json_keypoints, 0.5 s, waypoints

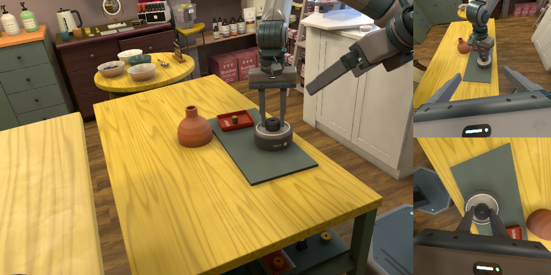R 604 -254 82, 0 0 -100, 83 -55 0, 43. L 586 -28 284, 10 -74 -67, -99 -13 0, 128. Camera 1079 499 568, -28 -82 -51, -91 39 -12
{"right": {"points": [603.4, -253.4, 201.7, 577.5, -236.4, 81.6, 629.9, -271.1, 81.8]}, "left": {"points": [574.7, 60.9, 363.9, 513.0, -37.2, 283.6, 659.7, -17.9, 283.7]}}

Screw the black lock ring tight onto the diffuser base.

{"right": {"points": [603.7, -252.9, 201.5, 572.8, -232.2, 81.4, 634.7, -274.2, 81.6]}, "left": {"points": [575.6, 60.7, 363.3, 513.4, -37.0, 283.0, 660.2, -18.6, 283.1]}}
